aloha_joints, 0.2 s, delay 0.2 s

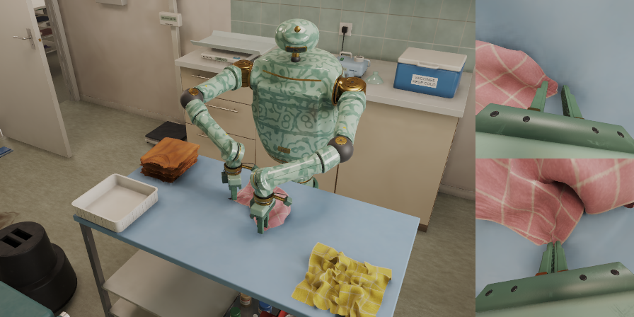R joints 97 17 -113 90 -113 79 -77, 479 -66 14, -2 0 -100, 80 61 -2, 2. L joints 82 16 -86 60 -133 98 107, 589 115 13, -1 -1 -100, 100 2 -1, 27. Torso joints 300. Base. Camera 1613 611 1001, -74 -43 -52, -49 87 -2
[1.428, 0.273, -1.501, 1.053, -2.326, 1.708, 1.860, 0.25, 1.695, 0.302, -1.977, 1.571, -1.974, 1.377, -1.337, 0.02, 0.300, 0.000, 0.000, 0.000]

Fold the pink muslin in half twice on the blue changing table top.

[1.427, 0.265, -1.505, 1.034, -2.318, 1.715, 1.846, 0.14, 1.689, 0.300, -1.979, 1.565, -1.977, 1.373, -1.336, 0.01, 0.299, 0.000, 0.000, 0.000]
